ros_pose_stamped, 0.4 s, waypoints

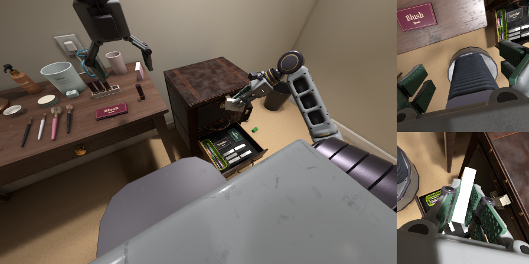R 438 -443 745, 37 46 -81, 78 -62 1, 18. L 506 -34 957, 0 0 -100, 0 -100 0, 112. Camera 90 -38 1150, 54 -29 -79, -48 -88 0
right_pose: {position: {x: 0.4380, y: -0.4431, z: 0.7453}, orientation: {x: -0.855, y: -0.415, z: -0.281, w: 0.133}}
right_gripper: {position: 0.0184}
left_pose: {position: {x: 0.5055, y: -0.0338, z: 0.9575}, orientation: {x: -1.000, y: 0.000, z: 0.002, w: 0.000}}
left_gripper: {position: 0.1120}

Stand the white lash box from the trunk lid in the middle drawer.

right_pose: {position: {x: 0.4280, y: -0.4529, z: 0.5964}, orientation: {x: -0.776, y: -0.550, z: -0.252, w: 0.181}}
right_gripper: {position: 0.0101}
left_pose: {position: {x: 0.5060, y: -0.0340, z: 0.9572}, orientation: {x: -1.000, y: 0.000, z: 0.001, w: 0.000}}
